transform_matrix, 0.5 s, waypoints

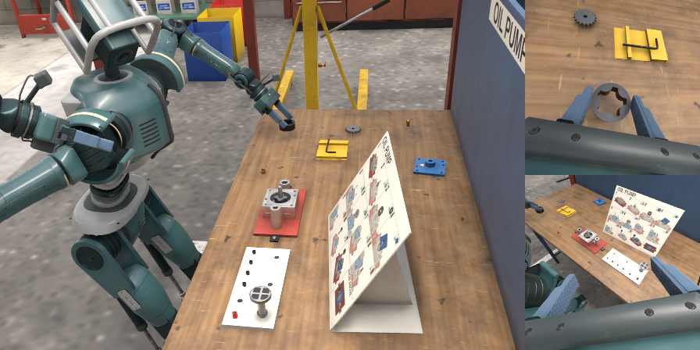R 170 -388 1285, 68 47 -56, 68 -68 26, 110. L 404 469 930, 70 -13 -71, -18 -98 0, 57. Base. Camera 692 -1251 1743, -19 84 -51, 98 18 -8
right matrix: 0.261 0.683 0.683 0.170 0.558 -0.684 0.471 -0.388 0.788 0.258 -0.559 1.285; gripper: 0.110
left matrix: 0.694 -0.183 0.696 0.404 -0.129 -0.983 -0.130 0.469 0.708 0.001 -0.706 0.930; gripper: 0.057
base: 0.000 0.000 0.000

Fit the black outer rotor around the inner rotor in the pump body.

right matrix: 0.261 0.683 0.683 0.170 0.557 -0.684 0.471 -0.389 0.788 0.258 -0.559 1.285
left matrix: 0.629 -0.451 0.633 0.424 -0.315 -0.892 -0.323 0.271 0.711 0.004 -0.703 0.964; gripper: 0.047
